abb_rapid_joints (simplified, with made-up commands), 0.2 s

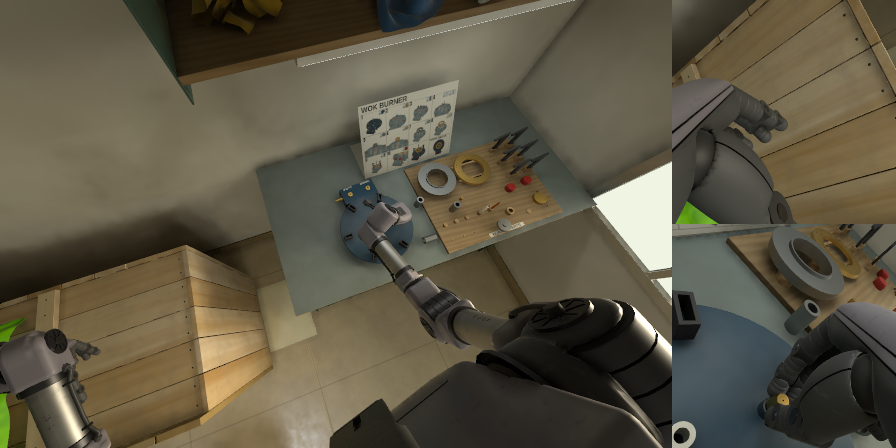R joints 2 4 72 -34 -74 95, 403 -405 64, 0 1 -100, 8 -100 -1, 4, tips 14 38 125, 21 59 125, 5 56 125, -12 43 56, -28 40 50. L joints 12 37 99 23 -105 0, 410 524 292, -54 22 -81, -84 -13 52, 96, tips 15 12 123, 26 -105 124, 5 -106 125, -16 -106 122, -40 -102 103. Torso joints 786. Base. Camera 208 -29 943, 31 -19 -93, -53 -85 0
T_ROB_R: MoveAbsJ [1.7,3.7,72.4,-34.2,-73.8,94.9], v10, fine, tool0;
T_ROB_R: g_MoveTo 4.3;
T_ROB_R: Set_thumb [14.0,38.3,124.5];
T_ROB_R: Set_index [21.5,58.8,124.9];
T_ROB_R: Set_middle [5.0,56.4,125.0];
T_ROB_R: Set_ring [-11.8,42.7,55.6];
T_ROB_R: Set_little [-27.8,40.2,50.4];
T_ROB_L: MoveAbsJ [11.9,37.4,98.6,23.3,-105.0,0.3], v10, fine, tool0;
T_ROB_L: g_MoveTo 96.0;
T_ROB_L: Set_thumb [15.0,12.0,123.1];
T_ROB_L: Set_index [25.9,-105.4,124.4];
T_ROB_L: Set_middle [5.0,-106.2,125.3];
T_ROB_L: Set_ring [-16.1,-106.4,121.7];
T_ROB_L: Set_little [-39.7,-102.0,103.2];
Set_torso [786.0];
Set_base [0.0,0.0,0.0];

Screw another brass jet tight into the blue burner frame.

T_ROB_R: MoveAbsJ [10.8,2.8,61.6,-31.6,-87.4,116.0], v300, fine, tool0;
T_ROB_R: g_MoveTo 0.0;
T_ROB_R: Set_thumb [18.0,51.4,119.5];
T_ROB_R: Set_index [20.6,51.9,121.8];
T_ROB_R: Set_middle [5.0,51.5,122.9];
T_ROB_R: Set_ring [-11.6,42.5,55.9];
T_ROB_R: Set_little [-27.3,39.5,51.1];
T_ROB_L: MoveAbsJ [12.0,37.4,98.5,23.4,-105.1,0.3], v10, fine, tool0;
